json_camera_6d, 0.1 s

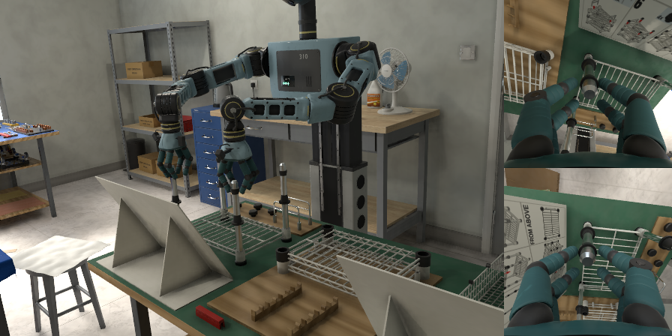R -243 15 1513, 7 96 27, 63 -25 74, 27, tips 18 -21 131, 19 22 131, -19 21 131, -19 -21 131. L -38 52 1327, 7 96 27, -87 -7 49, 27, tips 18 22 131, 19 -22 131, -19 -21 131, -19 22 131. Base. Camera 627, -7 -96 -26
{"right": {"position": [-0.243, 0.015, 1.513], "rotation": [-0.774, -0.118, 0.622, 0.629, -0.248, 0.736], "gripper": 0.027, "thumb": [0.018, -0.021, 0.131], "index": [0.019, 0.022, 0.131], "middle": [-0.019, 0.021, 0.131], "ring": [-0.019, -0.021, 0.131]}, "left": {"position": [-0.038, 0.052, 1.327], "rotation": [-0.488, 0.266, -0.831, -0.870, -0.072, 0.488], "gripper": 0.027, "thumb": [0.018, 0.022, 0.131], "index": [0.019, -0.022, 0.131], "middle": [-0.019, -0.021, 0.131], "ring": [-0.019, 0.022, 0.131]}, "base": [0.000, 0.000, 0.000]}

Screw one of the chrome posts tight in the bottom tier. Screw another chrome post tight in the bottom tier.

{"right": {"position": [-0.239, 0.013, 1.519], "rotation": [-0.953, -0.018, 0.304, 0.297, -0.274, 0.915], "gripper": 0.027, "thumb": [0.018, -0.021, 0.131], "index": [0.019, 0.021, 0.131], "middle": [-0.019, 0.021, 0.131], "ring": [-0.019, -0.021, 0.131]}, "left": {"position": [-0.044, 0.052, 1.331], "rotation": [-0.124, 0.266, -0.956, -0.990, 0.034, 0.138], "gripper": 0.027, "thumb": [0.018, 0.021, 0.131], "index": [0.019, -0.022, 0.131], "middle": [-0.019, -0.021, 0.131], "ring": [-0.019, 0.022, 0.131]}, "base": [0.000, 0.000, 0.000]}
